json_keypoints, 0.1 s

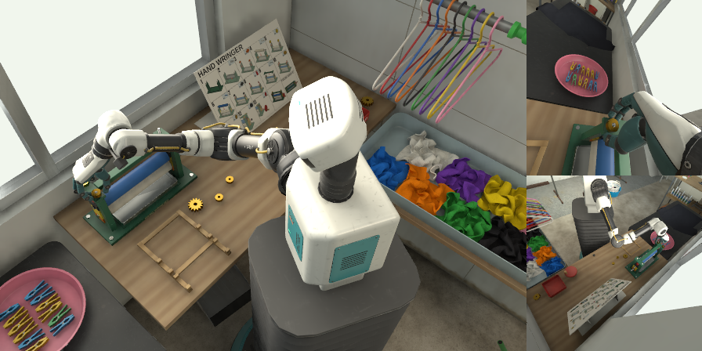R 506 -420 198, 1 2 -100, 99 15 1, 29, tips 15 25 124, 24 68 125, 6 68 125, -10 40 66, -22 39 59. Base. Camera 302 469 1255, -19 -59 -78, -95 31 0
{"arm": {"points": [505.0, -423.0, 318.4, 481.5, -423.9, 198.3, 529.7, -416.7, 198.7], "thumb": [15.5, 24.8, 124.3], "index": [23.8, 68.5, 125.2], "middle": [6.4, 68.5, 125.1], "ring": [-9.6, 40.2, 65.7], "little": [-21.7, 38.7, 59.4]}, "base": [0.0, 0.0, 0.000]}

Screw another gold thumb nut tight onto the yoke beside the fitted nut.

{"arm": {"points": [505.0, -423.0, 318.5, 485.7, -423.2, 198.3, 525.5, -417.3, 198.7], "thumb": [14.5, 29.7, 124.3], "index": [23.8, 64.6, 125.2], "middle": [6.4, 66.3, 125.1], "ring": [-9.6, 40.2, 65.8], "little": [-21.5, 38.7, 59.4]}, "base": [-0.1, 0.0, 0.000]}
